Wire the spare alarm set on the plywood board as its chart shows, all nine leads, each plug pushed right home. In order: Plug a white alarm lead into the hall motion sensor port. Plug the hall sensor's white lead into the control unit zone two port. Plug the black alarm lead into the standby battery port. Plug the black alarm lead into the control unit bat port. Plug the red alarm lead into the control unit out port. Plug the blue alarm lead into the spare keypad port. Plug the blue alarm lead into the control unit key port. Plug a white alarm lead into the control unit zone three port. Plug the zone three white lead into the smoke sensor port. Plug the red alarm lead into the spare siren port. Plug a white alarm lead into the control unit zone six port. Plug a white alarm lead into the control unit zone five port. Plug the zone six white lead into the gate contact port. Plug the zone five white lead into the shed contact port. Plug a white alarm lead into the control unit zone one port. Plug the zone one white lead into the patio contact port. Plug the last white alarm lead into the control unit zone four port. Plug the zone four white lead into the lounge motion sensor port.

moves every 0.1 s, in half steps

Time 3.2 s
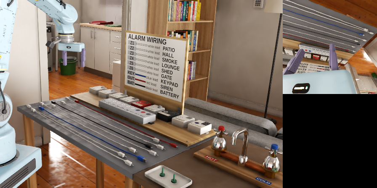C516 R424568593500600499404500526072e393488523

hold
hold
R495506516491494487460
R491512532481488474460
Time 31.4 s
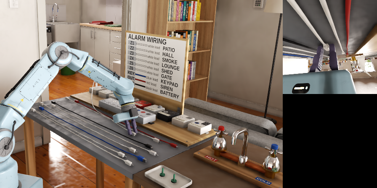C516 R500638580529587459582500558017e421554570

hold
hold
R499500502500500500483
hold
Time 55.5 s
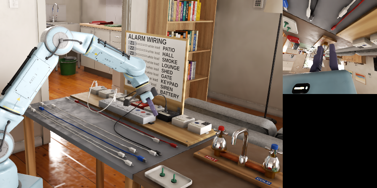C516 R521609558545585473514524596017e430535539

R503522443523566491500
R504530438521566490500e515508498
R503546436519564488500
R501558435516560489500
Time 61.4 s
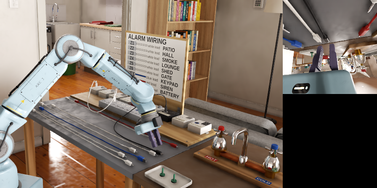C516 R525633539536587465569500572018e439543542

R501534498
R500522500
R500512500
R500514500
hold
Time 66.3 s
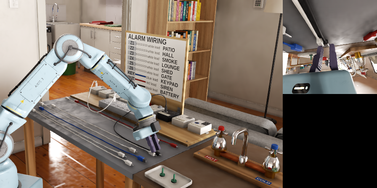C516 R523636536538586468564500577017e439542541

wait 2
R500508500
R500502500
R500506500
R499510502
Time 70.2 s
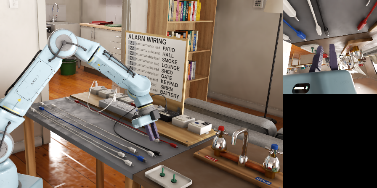C516 R522625538535589470565500576018e435537537

R516524489519506519500
R516528489523508524500e553516451
R517532487524508525500
R517536487523506524500
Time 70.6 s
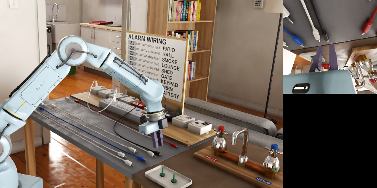C516 R525631535517597484570500572018e445541528

R512538493514504516500
R505538496506502506500
R500528500
R500516500
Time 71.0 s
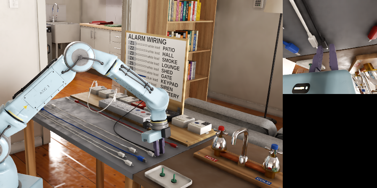C516 R526638534512598488571500571018e451545525

R500508500
hold
hold
hold
R502500504
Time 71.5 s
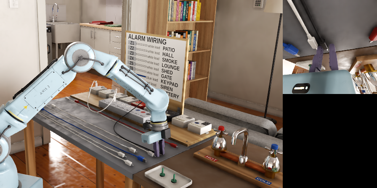C516 R526639534512598488571500571018e452546526

R504500509
R501500513
R499500516
R498500518
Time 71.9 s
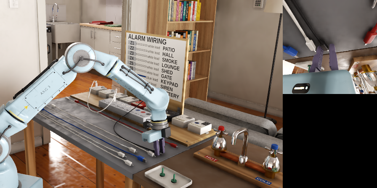C516 R527639538512598488571500571018e452546527

R498500518
R499494513
R499490509
R498480503498500499500
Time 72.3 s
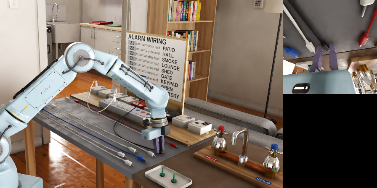C516 R526637540512598488571500571018e451546529

R497472501496500495500
R494466501489498488500
R492466505481494481500
R492466505477494476500
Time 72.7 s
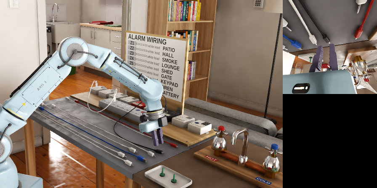C516 R525630541524595478569500573018e445542532

R493470503477496476500
R493476503480496480500
R493482503484498485500
hold
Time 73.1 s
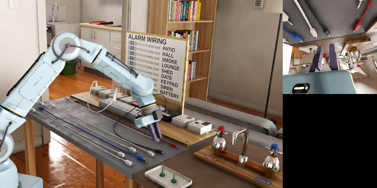C516 R524625541536587467567500574018e437540540

R500498500498500496500
hold
hold
R503514499500492500500
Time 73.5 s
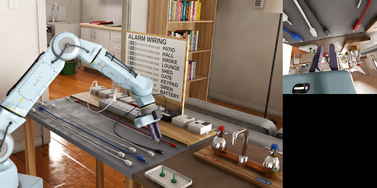C516 R524625541538586467566500575018e436540540

R506530499500484500500
R506544499500482500500
R503546499500482500500
R501542498
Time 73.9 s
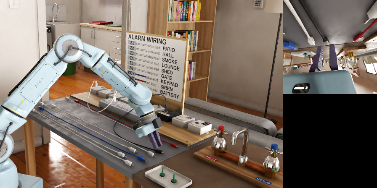C516 R525635541541587472556500583018e439542540

R501534498500496500500
R500524500
R500514500
R500506500
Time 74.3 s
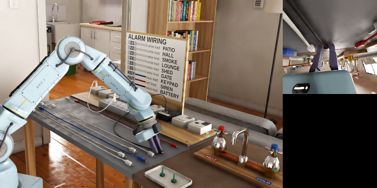C516 R525639541542586472556500583018e440544542

hold
hold
R500504500502500501482
R500502500
hold
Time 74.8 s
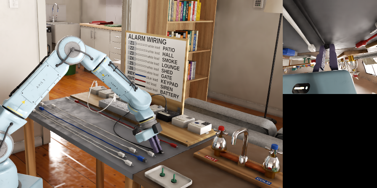C516 R525639540541587472556500583011e440544541

hold
hold
R501480503500494500500
R498458506499486502500
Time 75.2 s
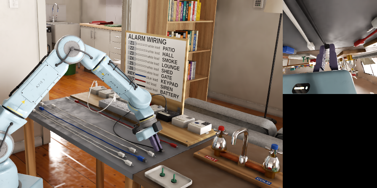C516 R525636541542587473553501585011e440543541

R491440518498468511500
R484438537498450518500
R477442547498440522500
R475450555497434524500
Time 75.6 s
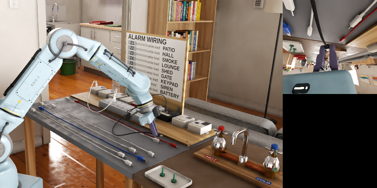C516 R521623549537592487517507598011e436535530

R476456556499432521500e502484449
R473458557500430519500
R473460557499428516500
R474466559499428513500
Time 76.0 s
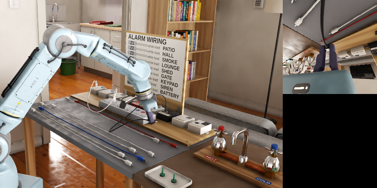C516 R515614562527596504463507593011e437533521

R473470557495428511500
R473476557493428507500
R473480557491428506500
R475484555488428507500
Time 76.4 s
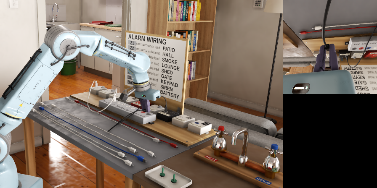C516 R509609574516598510420507560011e439534520

R476488553487430506500
R476492553487430506500
R475494555485428505500
R477496552483430501500e519524529
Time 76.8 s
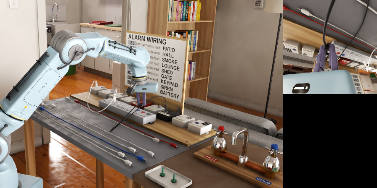C516 R504607586508600506401508509011e443538525

R477496552482430498500
R477498547482430495500
R478500545482432491500
R479500541481432485500
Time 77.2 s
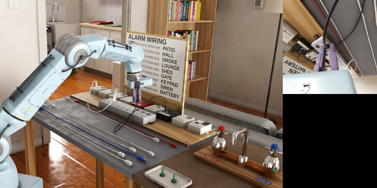C516 R499606596512599497410510457011e444542533

R480500539477434481500
R480502535475438477500
R484504533474440474500
R488504530473440471500
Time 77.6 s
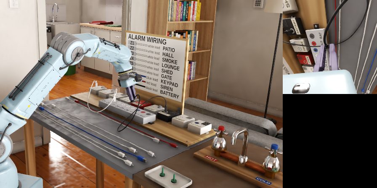C516 R496607604533594489443511419011e439541540

R494504532473440468500
R500506531475442465500
R514510526481444459500e483490504
R524512525487444456500
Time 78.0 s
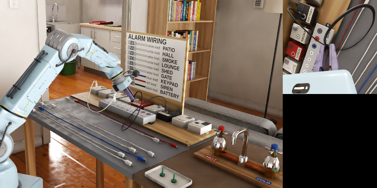C516 R497609610562578495486505401011e433540543

R533512523492448452500
R533512523493450451500
R529512518499458457500e477496514
R520510513502470468500
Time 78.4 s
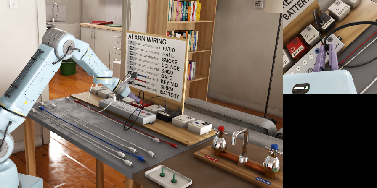C516 R503611615582554518521500402011e430538545

R510504506502484482500
hold
hold
hold
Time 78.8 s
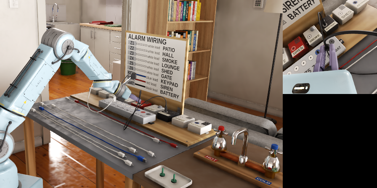C516 R504612615584550522525499403011e429538546

hold
hold
hold
R517522499
R532544502
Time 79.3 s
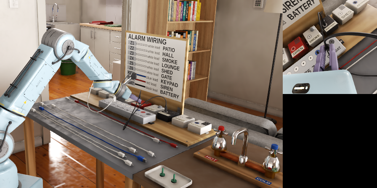C516 R505613615584550522525499403011e430539546

R532552502
R519540503
R520522506
R529508507
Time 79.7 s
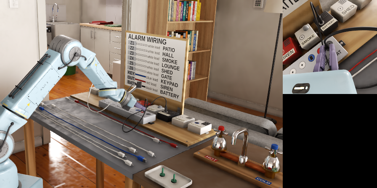C516 R511622616584550521525499403011e435545550

R540500509
R545502512
R542500512
R537500509
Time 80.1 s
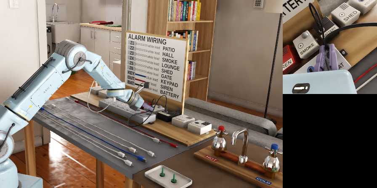C516 R520622618584550521525499403011e440550551

R523498505
R504500500
R480498494
R463500491
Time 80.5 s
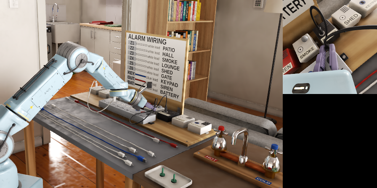C516 R521622618584550522525500403011e440550551

R463500491
R473500494
R485502498
R496504500
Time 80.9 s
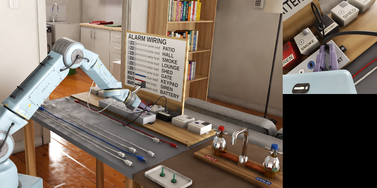C516 R515622617584550522525500403011e437547551

R500508500
R500510500e509504496
R500516500
R500520500
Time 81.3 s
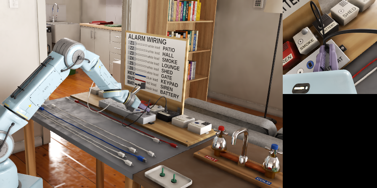C516 R515623617584550522525500403011e438548551

hold
hold
hold
R502520501
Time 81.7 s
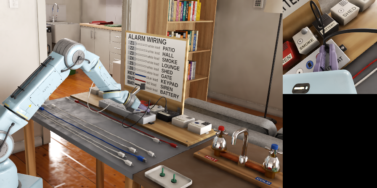C516 R515624617584549522525500403011e438548551

R502526501
R502532501
R502532501
R502534501
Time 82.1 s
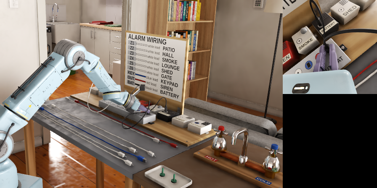C516 R515625617585548522525500403011e439549552

R502532501
R502522501
R500512500
R500504500
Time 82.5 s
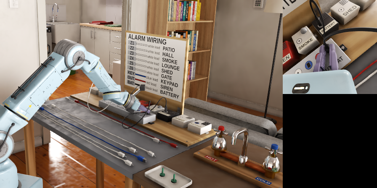C516 R515625617585549522525500403011e438549551

R500500500
R500498500
hold
hold
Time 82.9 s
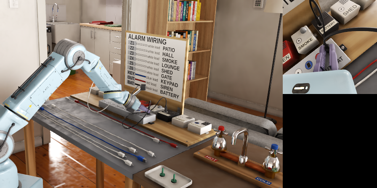C516 R515625617584550522525499403011e438548551

hold
R500498500500500500510
R500498500500500500506
hold
hold
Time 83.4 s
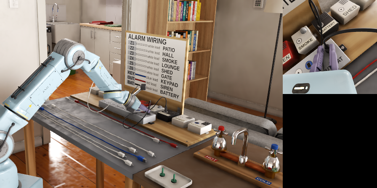C516 R515625617584550521525499403017e438548551

hold
R495500497
R487498491
R478488490
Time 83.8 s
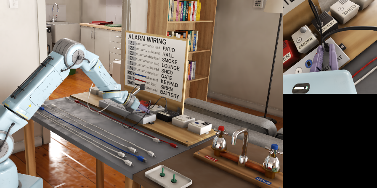C516 R514624616584550522525500403017e437547551

R469476490
R463456491
R463444491502500501500
R467432484508506505500
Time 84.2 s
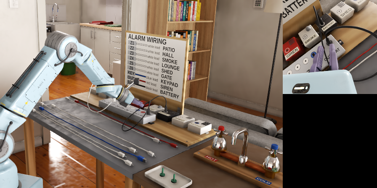C516 R507615614584550522525500403017e431540547

R473428478518516509500
R488446471533528516500
R506474468544538523500e504484464
R518490464549546527500e517494470
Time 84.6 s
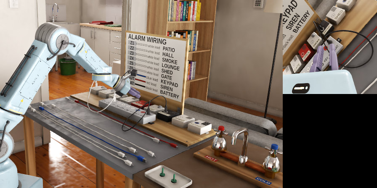C516 R504604608581555518505524403017e427533539

R520498465550548525500
R520502468550548522500
R521504466548550521500
R521504466546552520500
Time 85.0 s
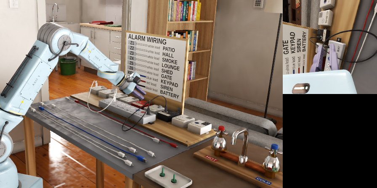C516 R508604601576564511465555424017e430533534

R520506468545554519500
R519504470544556516500
R520502472542556515500
R521504471541556514500
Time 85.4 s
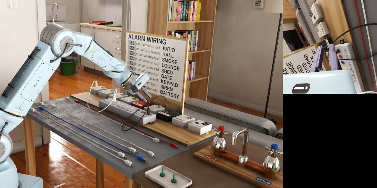C516 R513605594570571503433567468017e433534533

R522504469542558512500e520508491
R521504471539560510500e519510493
R522504469537560509500
R523504472538562508500
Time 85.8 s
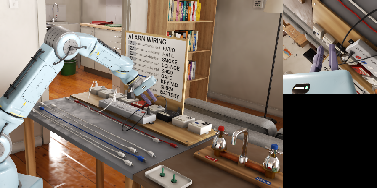C516 R517606587564577495425563521017e436536531

R521502471536562506500
R523504472533564504500
R524504470531564503500
R524504470532564502500
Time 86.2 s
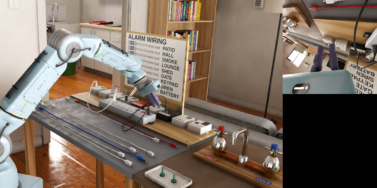C516 R522606581556582486446549568017e439538532

R525502468532566499500
R524506470527566498500e521518504
R524508470525566497500
R526512467525566494500
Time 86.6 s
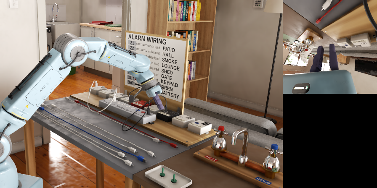C516 R528608574548585478489531594017e444542533

R526514467523568493500
R527520465523568491500
R529528462521568490500
R530544457519568488500
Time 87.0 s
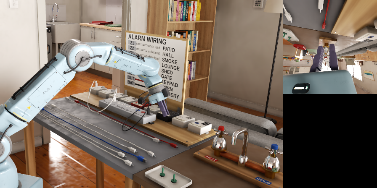C516 R533612566540586469540514591017e448547536

R531560458517566487500e537540505
R525560464514554490500
R518548471507536493500
R509526487503518495500
